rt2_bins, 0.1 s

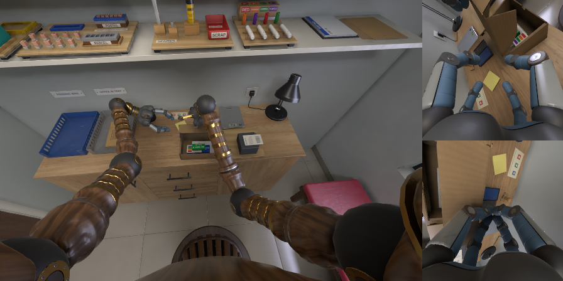R 752 4 1047, 51 11 -86, 74 -56 37, 6, tips 0 -12 179, 13 0 179, 0 13 179, -13 1 179. L 798 204 981, 0 -81 -58, -100 0 -1, 80, tips 0 50 179, 50 0 179, 0 -50 178, -50 0 179. Base. Head -5 55. Camera 110 -4 1754, 57 -5 -82, -9 -100 0

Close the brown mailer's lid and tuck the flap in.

0 119 128 122 129 123 128 249 128 128 128 128 128 128 128 128 128 129 128 128 129 113 127 128 128 128 151 128 128 128 128 128 128 128 128 128 128 128 128 128 128 128 128 128
